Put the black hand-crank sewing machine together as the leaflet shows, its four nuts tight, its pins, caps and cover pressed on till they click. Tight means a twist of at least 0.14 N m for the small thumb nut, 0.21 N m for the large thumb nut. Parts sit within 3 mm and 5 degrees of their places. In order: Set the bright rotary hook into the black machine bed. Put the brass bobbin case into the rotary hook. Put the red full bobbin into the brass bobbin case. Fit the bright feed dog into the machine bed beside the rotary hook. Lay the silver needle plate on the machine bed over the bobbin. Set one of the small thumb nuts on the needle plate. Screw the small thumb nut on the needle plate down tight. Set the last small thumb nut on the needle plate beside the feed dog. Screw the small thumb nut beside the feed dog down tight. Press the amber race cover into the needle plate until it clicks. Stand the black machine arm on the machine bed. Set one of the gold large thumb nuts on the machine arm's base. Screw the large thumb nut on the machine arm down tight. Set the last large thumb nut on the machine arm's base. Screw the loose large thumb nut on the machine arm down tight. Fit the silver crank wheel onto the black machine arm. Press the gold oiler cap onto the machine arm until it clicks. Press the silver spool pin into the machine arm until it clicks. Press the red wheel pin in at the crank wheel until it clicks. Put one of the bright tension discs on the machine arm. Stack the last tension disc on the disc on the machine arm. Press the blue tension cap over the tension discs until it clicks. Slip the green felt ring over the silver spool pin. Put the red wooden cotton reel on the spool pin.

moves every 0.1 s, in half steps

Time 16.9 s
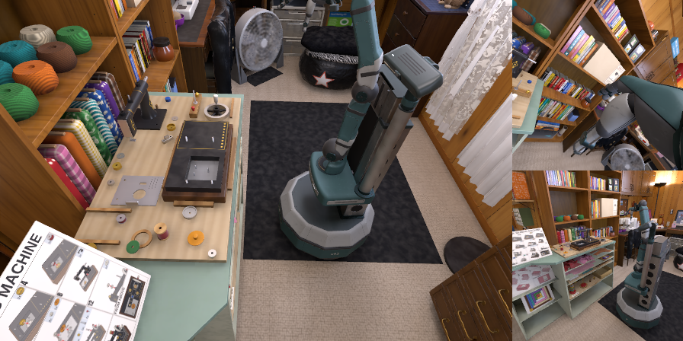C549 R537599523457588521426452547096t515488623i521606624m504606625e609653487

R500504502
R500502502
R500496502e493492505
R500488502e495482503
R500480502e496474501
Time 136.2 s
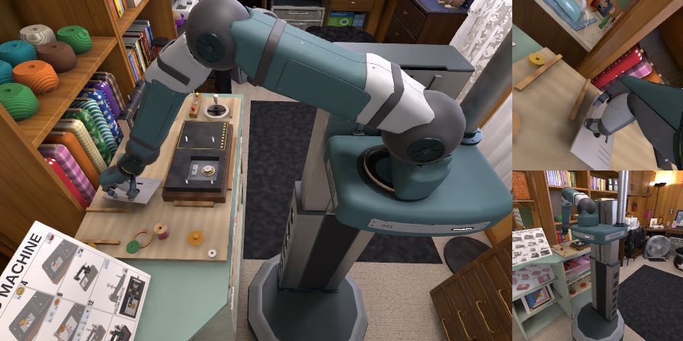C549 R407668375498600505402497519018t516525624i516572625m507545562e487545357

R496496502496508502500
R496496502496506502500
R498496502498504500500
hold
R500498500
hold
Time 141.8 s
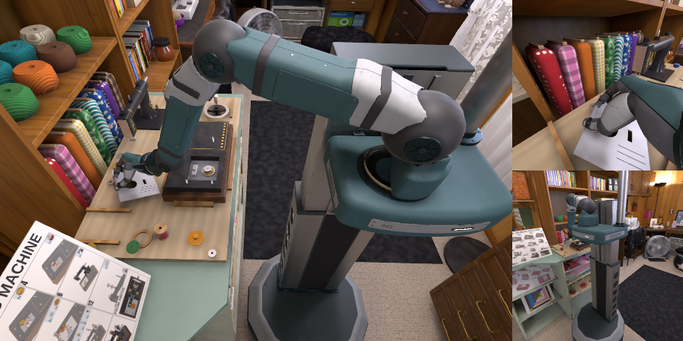C549 R399668388436570469454497589018t519525624i514572625m507545562e487556366

hold
Rt502528491i505472491
hold
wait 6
R500504498500500502500
R500512498t501529490
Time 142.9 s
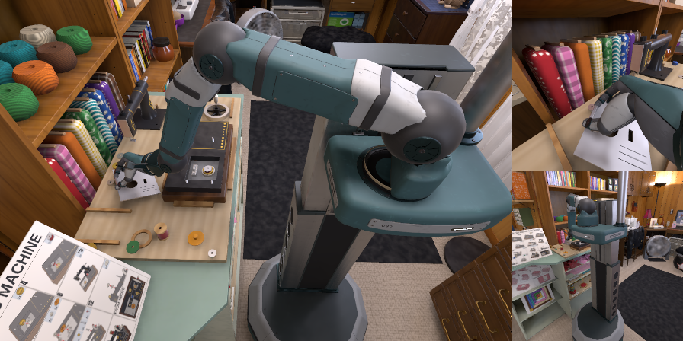C549 R399668389435569469455497589018t518525625i515571625m507545562e487557366

R500518498
R500518500
R500518500
R500518500
R500518498
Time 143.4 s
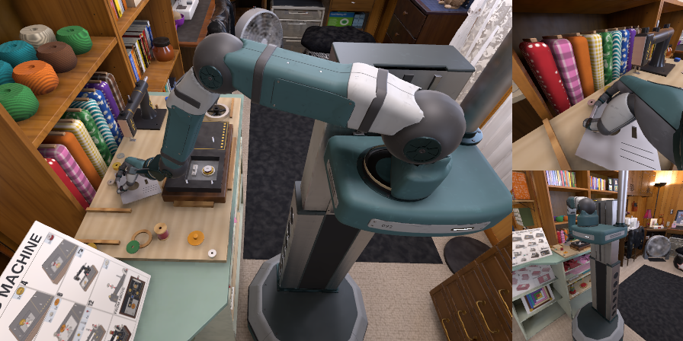C549 R398673389434569469455497589018t518525625i515571625m507545562e486562366

R500514498
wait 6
Rt500528490
hold
R500500498t500523493i503477493
Rt500509498i501491498
Rt500499500i500501500
Rt500497500i500503500
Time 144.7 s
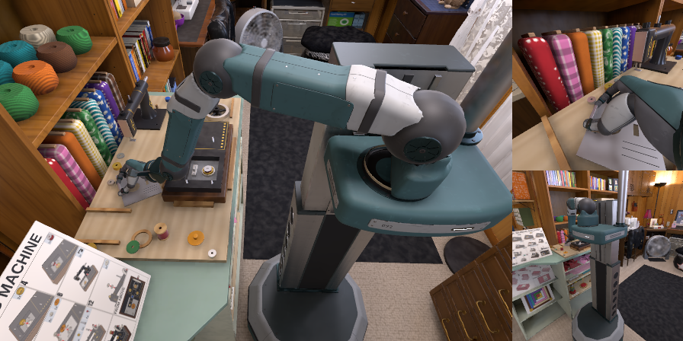C549 R398675388434569469455497589020t517524625i515572625m507545562e486564366

Rt500495500i500505500
Rt499491500i500507500m500499505
Rt499493500m500499506
R500500500t499496500i501501500m500500507
Rt499500500m500500506
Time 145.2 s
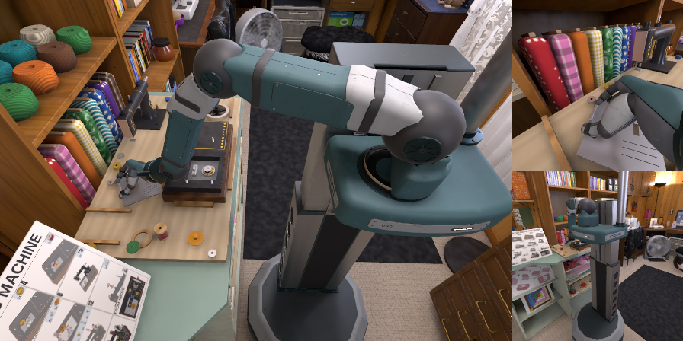C549 R398675388434569469455497589031t516516625i515580625m507544568e486564366

Ri500497500m500500505
Rm500499504
R502488500i500499500
R502472500
R500450500
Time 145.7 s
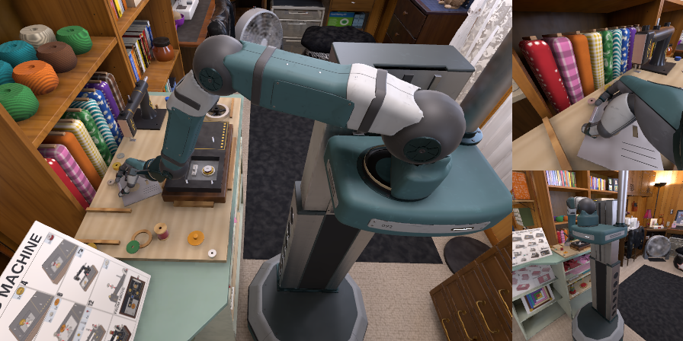C549 R399673388434569469455497589029t516516625i515577625m507543574e486562366

R502434500
R502418500
R502406498
R502396498
R504394498
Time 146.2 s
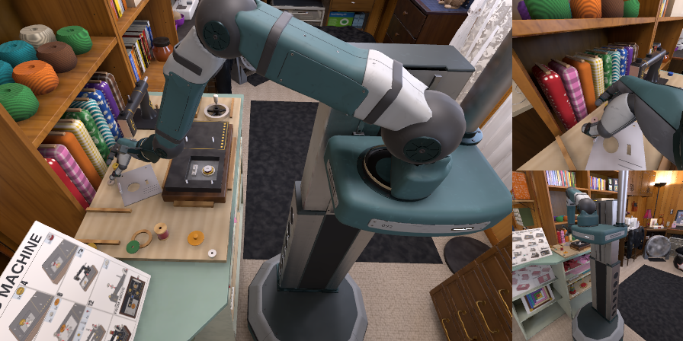C549 R399654389434569469455497589029t516516625i515577625m507543574e491542365

R502400498
R502410498500500500500
R502428498
R500444498
R500468498
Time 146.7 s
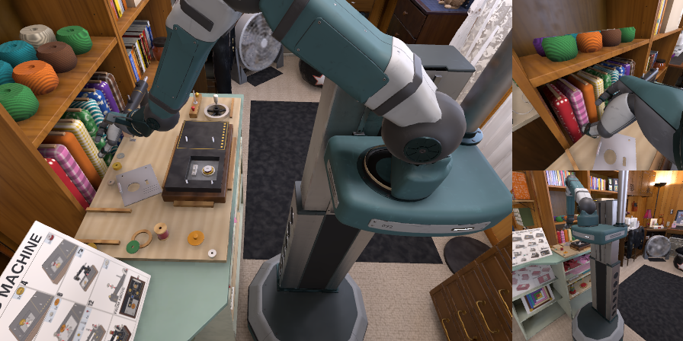C549 R400631388434569469455497589029t516516625i515577625m507543574e498526362

hold
R500498498
hold
hold
B495500500
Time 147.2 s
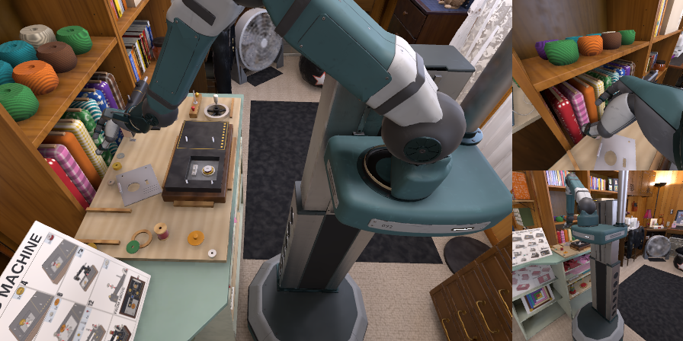C549 R400628388434569469455497589029t516516625i515577625m507543574e499525362

B487500500
B476500500
B465500500
B455500500
B448500500
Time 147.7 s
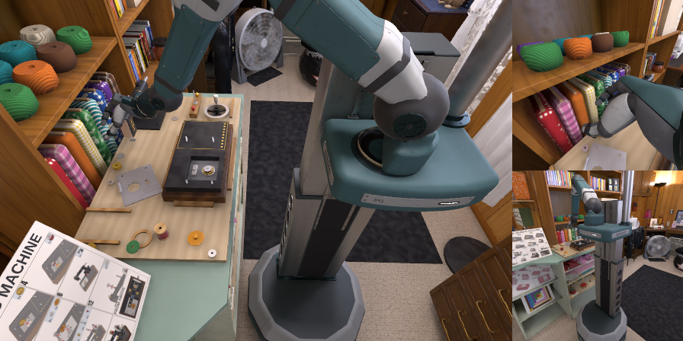C549 R401628405434569469455497589029t516516625i515577625m507543574e500525376

B441500500
B435500500
B431500500
B429500500
B428500500
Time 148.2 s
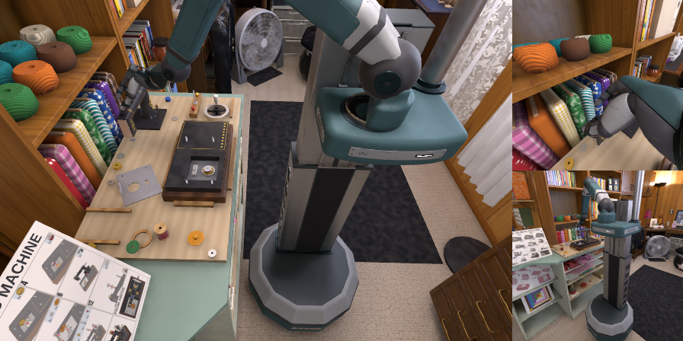C549 R401628439434569470456497590029t516516625i515577625m507543574e500525410

B430500500
B435500500
B439500500
B444500500
B450500500
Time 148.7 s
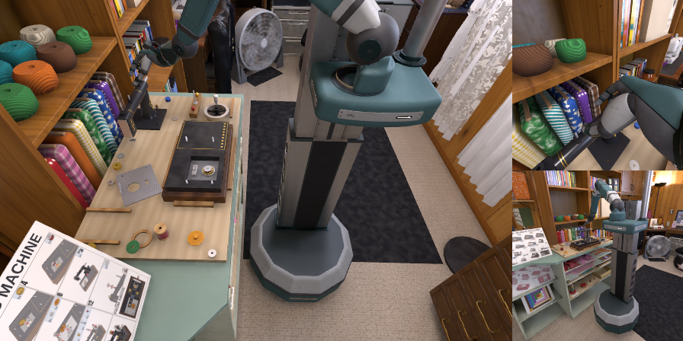C549 R402628470434569470456497590029t516516625i515577625m507543574e501525443

B461500500
B471500500
B483500500
B493500500
hold
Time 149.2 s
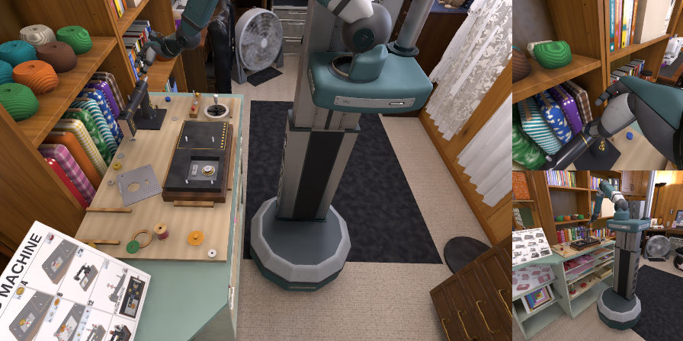C549 R402628481434569470456497590029t516516625i515577625m507543574e502525457

hold
hold
hold
hold
hold
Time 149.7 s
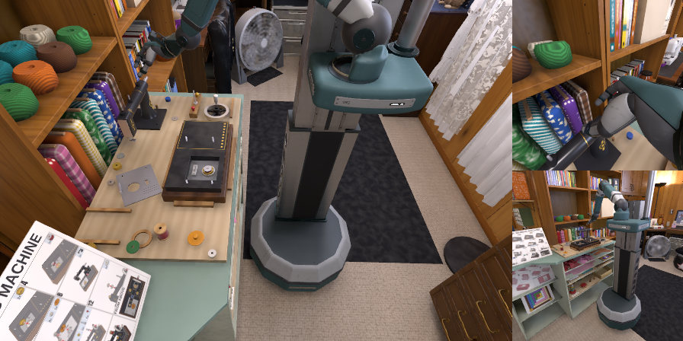C549 R402628481434569470456497590029t516516625i515577625m507543574e502525456

hold
Rt500499500i500502500m499500501
Rt499493501i501509501m499501512
Rt499483501i503516501m498512533
Rt500476499i505523500m498542548
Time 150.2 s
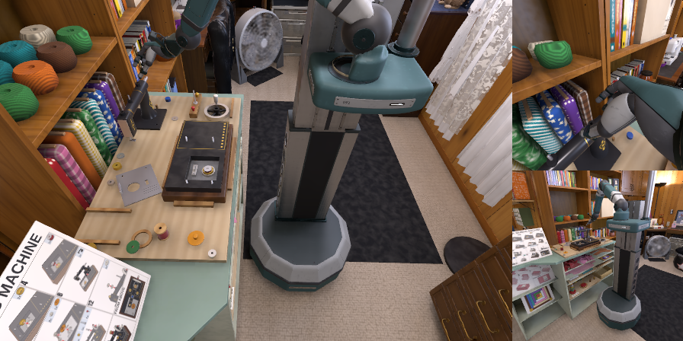C549 R402628480434569470456497590047t515506626i517589627m505547596e502525456

Rt500478497i505520498m499555540
Rm500547519
Rm500529503
Rm500514499
hold
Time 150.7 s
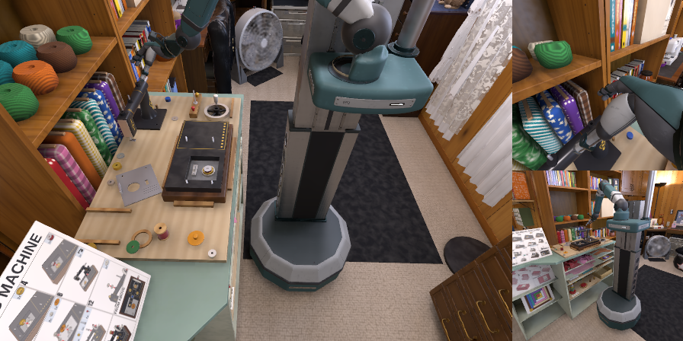C549 R402628480434569470456497590096t515488623i521605624m504605625e502525456

Ri500501500
R506502514500498500500t500515502i500491501m500490500
R504504502502494496500t500517502i500488501m500488500
R504504488506488492500t500516501i500487500m500488500
R501504476510484490500t500511500i500490500m500488500
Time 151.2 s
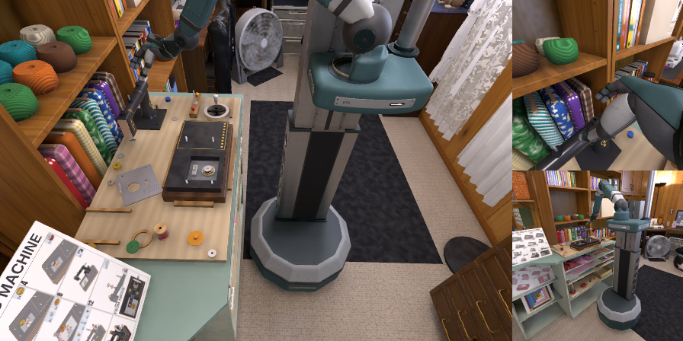C549 R402628476438572469451496587074t515504625i521592625m504594625e502525455

R501504466512480486500t500511500i500489500m500488500
R499506458513476484500t500513500i500488500m500488500
R498506454515472483500t500512500i500489500m500488500
R498506450515470483500t500510500i500488500m500488500
R498504450515470483500t500509500i500488500m500488500
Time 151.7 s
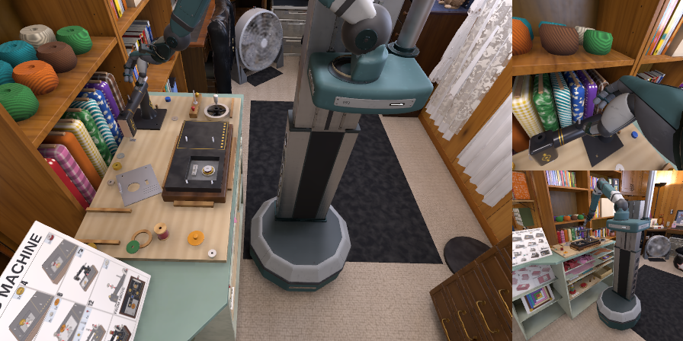C549 R402630460457585468432493573040t515520625i521575626m504575625e501523449

R496504450513470484500t500509500i500488500m500488500
R496506450513470484500t500510500i500489500m500488500
R496508452514470486500t501505499i500496499m500498499
R496506452514470486500t500502500i500497500m500498500
R496506452514470486500t501505498i500495499m500498499
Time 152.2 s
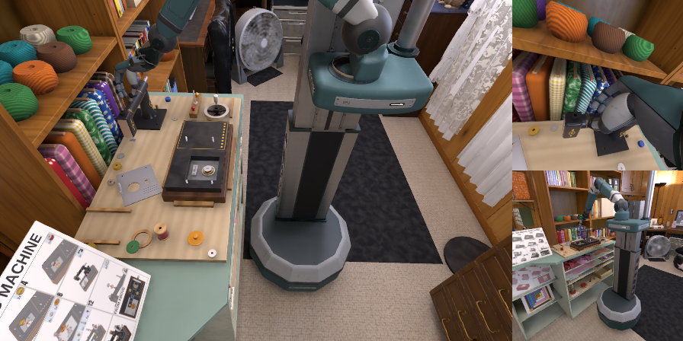C549 R401631443477594473415495553020t515529624i521564625m504565625e500522441

R496506452514468488500t501515495i500489497m500493498
R496508450514468488500t500501500i500499500m500499500
R496506450514468488500t500508498i500496498m500498499
R496506452514468488500t499494502i500504501m500502501
R496506452514468488500t501505499i500496499m500498500
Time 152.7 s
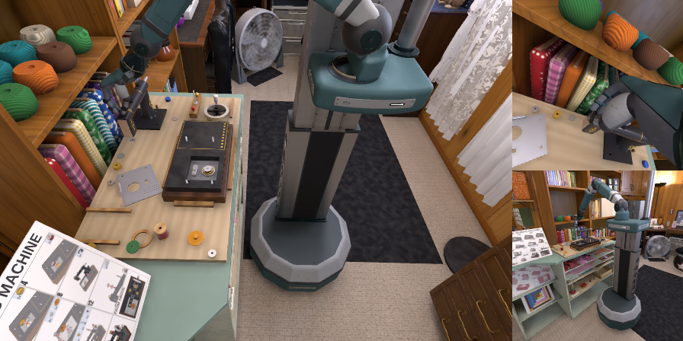C549 R400633427495598483404500526008t515537623i521558624m504562624e499524434

R494506452512468490500t500496502i500504502m500501501
R494506452512468490500t500496502m500500501
R494508452512468490500
R496508450512468490500
R494508450512468490500i500501500
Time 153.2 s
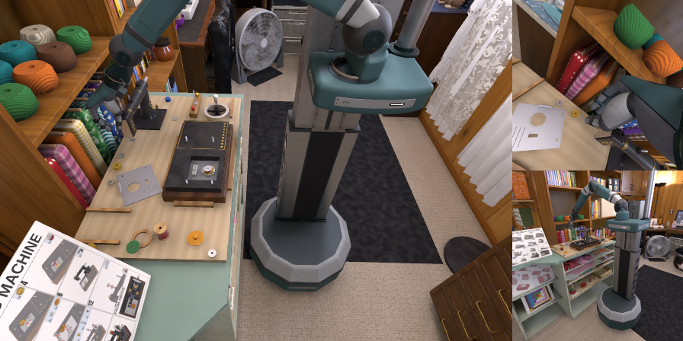C549 R400634410508600496400508499014t515533625i521561625m504562625e496528426

R494506450512468490500t500499500
R496510450512466490500
R494514450512466490500
R494524450510468490500
R496542452510470492500
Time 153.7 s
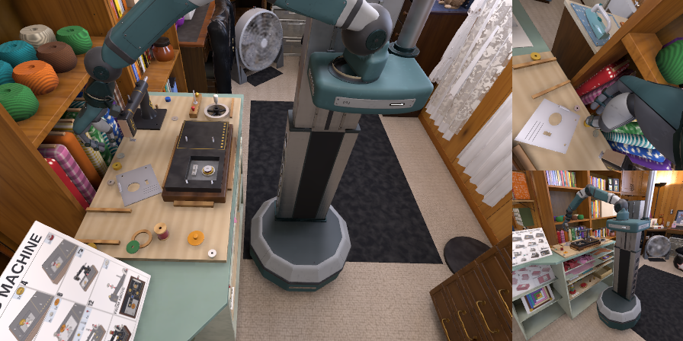C549 R399638394516598512406519472015t515532625i521562625m504562625e493536418

R497568460508472494500
R497590474506478496500
R498600492
R498596506498496500500
R500582512
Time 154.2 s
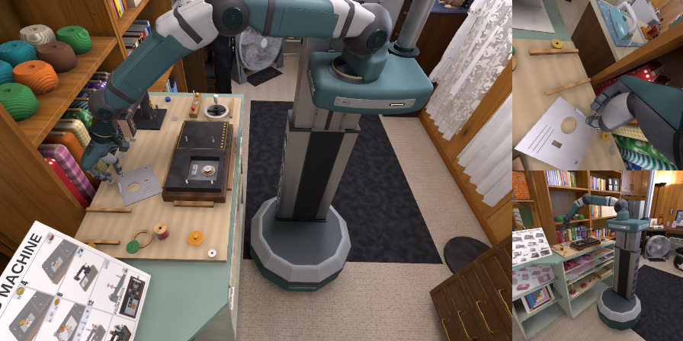C549 R399661388517597519411523462015t515532625i521562625m504562625e487555413

R500566514
R498548514
R498530514
R498514514
hold
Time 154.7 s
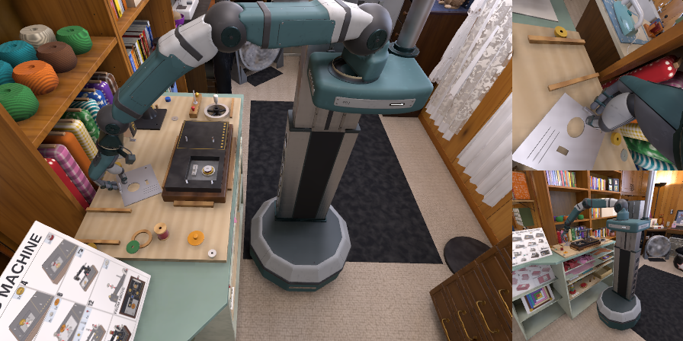C549 R399670388517597518410523462015t515532625i521562625m504562625e486564413

hold
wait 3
R499502518
R499502522
R499502522
hold
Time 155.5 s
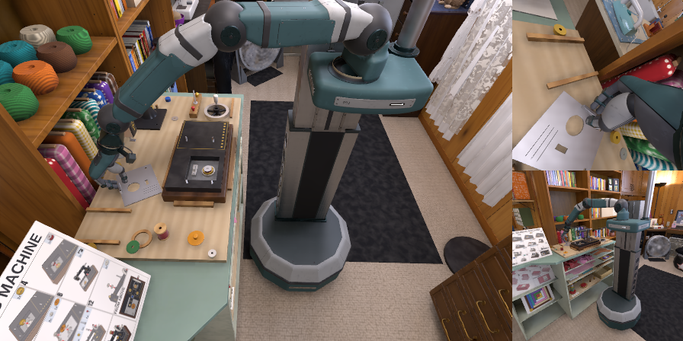C549 R398670389517597518410523462015t515532625i521562625m504562625e486563413

R499502516
hold
hold
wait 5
R496510506
R492520500
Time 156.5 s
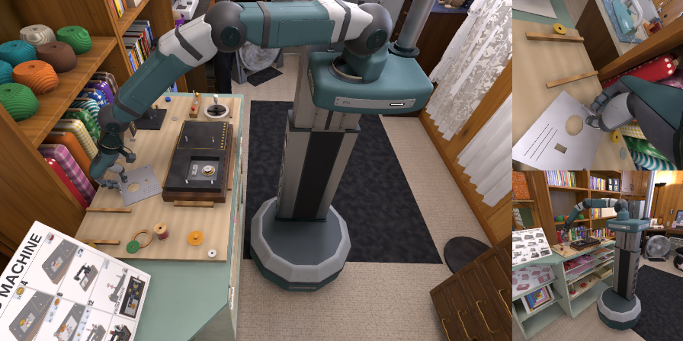C549 R398671389517597518410523462015t515532625i521562625m504562625e486564413

R494526502
R496522510
R498514514
hold
hold
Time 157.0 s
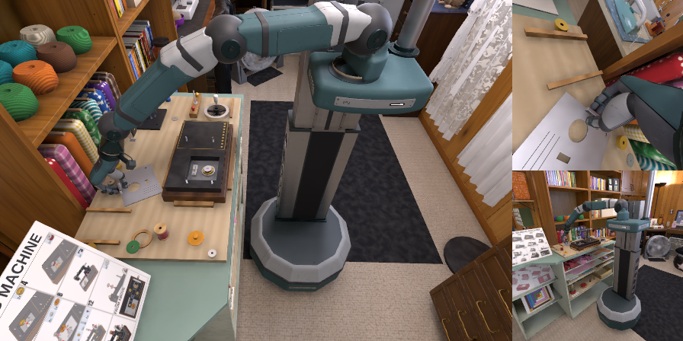C549 R397675388517597518410523462015t515532625i521562625m504562625e486570412

Rt500506500i500496500m500495500
hold
Rt500506500i500495500m500495500
Rt500506500i500495500m500494500
Rt500501499i500495500m500500499
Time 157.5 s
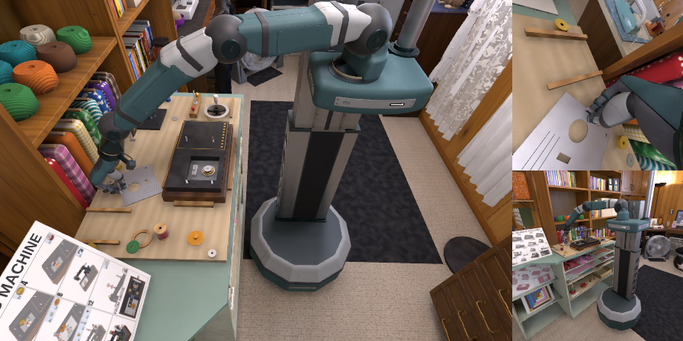C549 R397675388517597518410523462005t515537625i521557626m504557626e486570412

Rt501508497i500496498m500497498
Rt502523490i499487494m500492495
Rt505536482i498479489m501487494
Rt505539478i498476487m501486493
Rm501486493
hold
R500500512498500498500
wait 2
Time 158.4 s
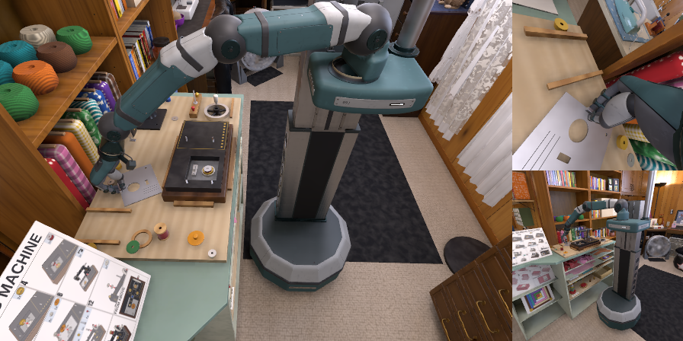C549 R397675388517597518410523462001t515539624i522555625m506557625e486570412

R498490512
R498480512
R498472514
R500472514
R498468514
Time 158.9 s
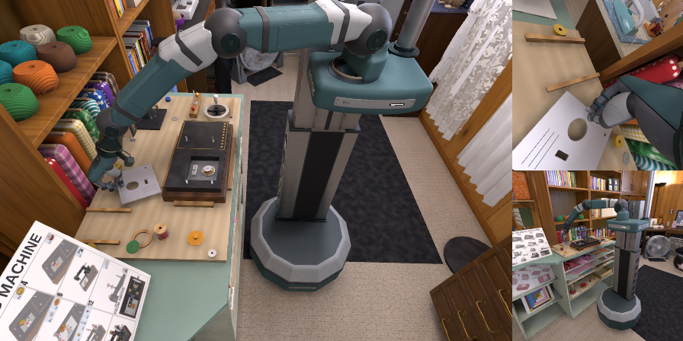C549 R397671387517597518410522462002t515539624i522555625m506556625e486566412

R500474514
R498482514
hold
hold
R501498516
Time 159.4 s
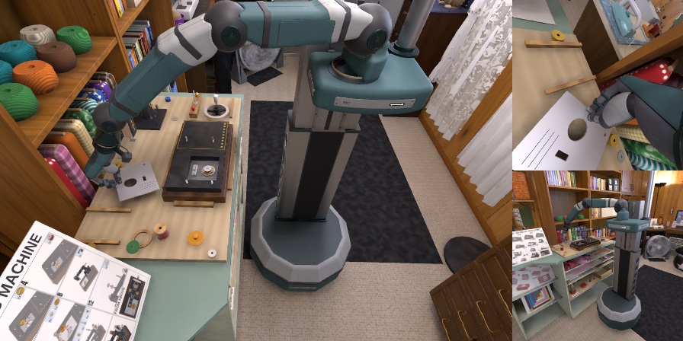C549 R397668387517597518410522462002t515539624i522555625m506556625e486563412

hold
Rt506538478
hold
hold
hold
R501498516
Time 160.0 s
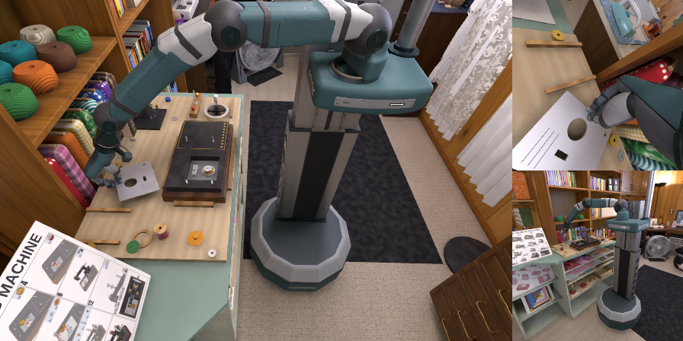C549 R397668387517597518410522462002t516539624i522555625m506556625e486563412

hold
hold
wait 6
R500482514
R501464516498500496500
R505444522500502492500
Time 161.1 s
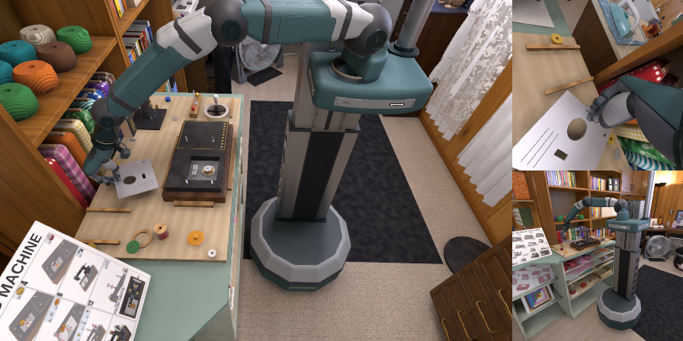C549 R398663388518597518410523463002t516539624i522555625m506556625e487560413

R513440530502502486500
R519446535501502480500
R525462539503504474500
R529478541503504472500
R530488543503504472500
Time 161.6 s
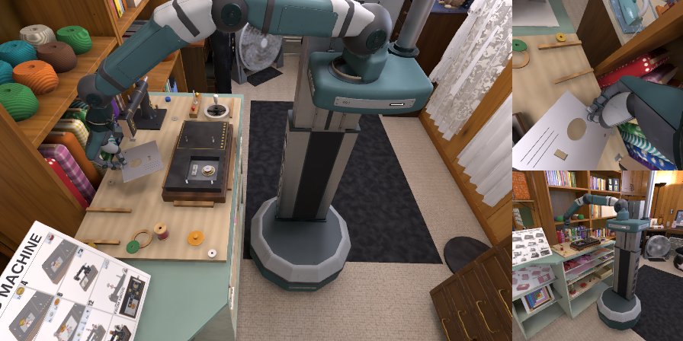C549 R404653394536591521415541467002t516539624i522555625m506556625e487554415

R530494543503508474500
R529496541501512476500
R529498537499518480500
R529498533499522482500
R525498529500524486500
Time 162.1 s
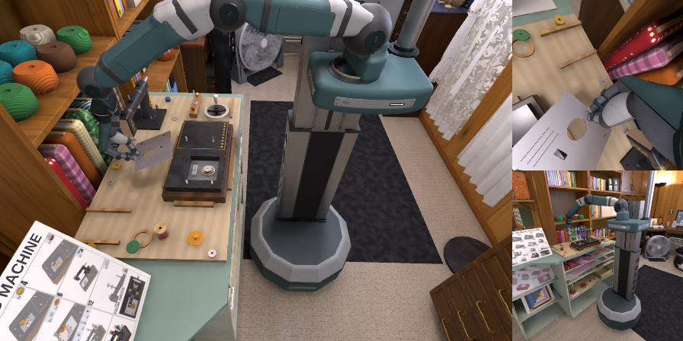C549 R412652402553583515419556480002t516539624i522555625m506556625e486555419

R523496527500524488500
R521496525498524492500
R521496523498526492500
R519498521498526494500
R517498519498526496500
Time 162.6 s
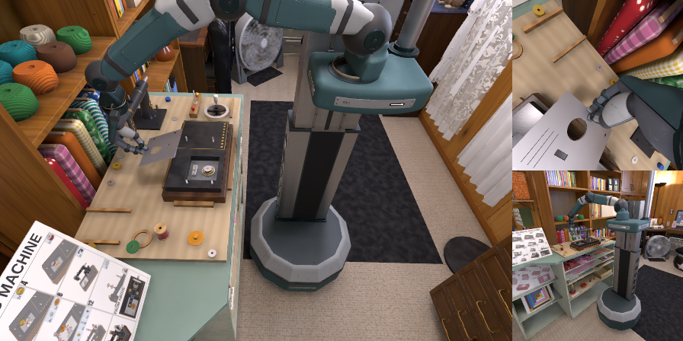C549 R417652407560580502420560499002t516539624i522555625m506556625e487551422

R517498517498526496500
R517496517498526496500
R517496517498526496500
R515498518498526498500
R515498516498526498500
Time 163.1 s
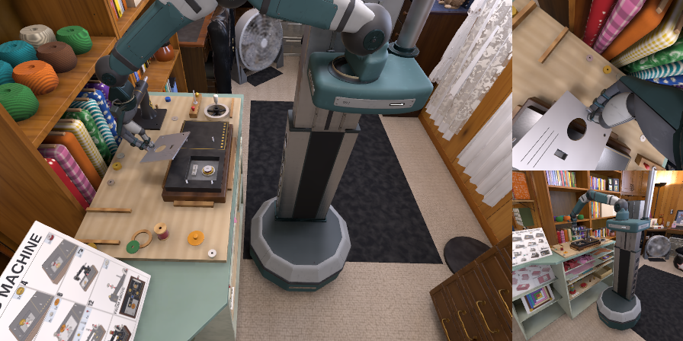C549 R421652411559580488422560518002t516539624i522555625m506556625e488545425

R515498516498526498500
R515498516498526498500
R515496518498526498500
R517498517498526498500
R515496516498526500500
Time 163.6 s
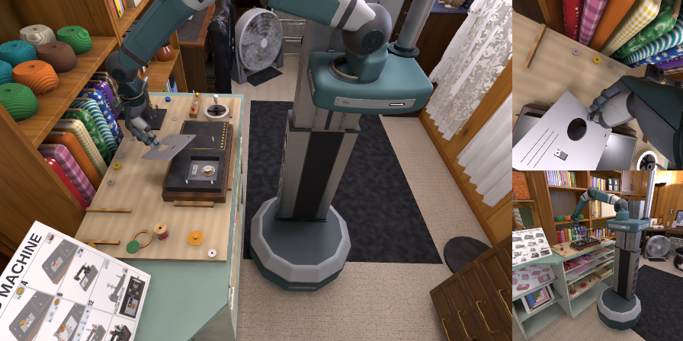C549 R424651414554580474429560536002t516539624i522555625m506556625e490540427

R515498516498526498500
R515496516498526498500
R517498517498526498500
R517498517498526500500
R515498516498526500500
